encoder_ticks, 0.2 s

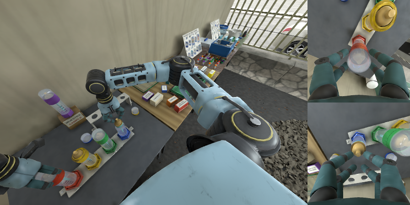R joints 88 31 -89 100 87 -89 -18, 464 -78 190, 2 0 -100, 5 100 0, 21, tips 18 -19 130, 19 18 130, -19 13 132, -19 -13 132. L joints 85 65 -88 125 -94 89 -80, 390 222 185, 0 0 -100, -78 -63 0, 45, tips 19 31 130, 19 -31 130, -19 -32 130, -19 32 130. Torso joints 717. Base. Camera 115 -48 634, 51 -42 -76, -63 -78 0
3044,2399,1032,3182,3033,1034,1841,21,18,-19,130,19,18,130,-19,13,132,-19,-13,132,3010,2785,1051,3474,982,3064,1133,45,19,31,130,19,-31,130,-19,-32,130,-19,32,130,717,0,0,2048

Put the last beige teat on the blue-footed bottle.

3073,2400,1058,3182,3064,997,1839,61,18,-38,131,19,38,131,-19,38,131,-19,-38,132,3046,2793,1082,3481,1034,3107,1024,71,18,43,131,19,-43,131,-19,-43,131,-19,42,131,717,0,0,2048
